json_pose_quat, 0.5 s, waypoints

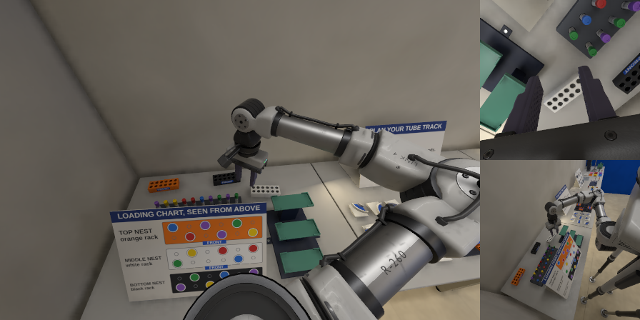R 613 23 1053, -1 1 -100, 43 90 1, 39. Base. Camera 253 8 1465, 74 7 -67, 9 -100 0
{"arm": {"position": [0.613, 0.023, 1.053], "rotation": [0.005, -0.218, -0.976, -0.004], "gripper": 0.039}, "base": [0.000, 0.000, 0.000]}

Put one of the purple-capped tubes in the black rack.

{"arm": {"position": [0.647, 0.080, 0.961], "rotation": [0.005, -0.512, -0.859, -0.004], "gripper": 0.028}}
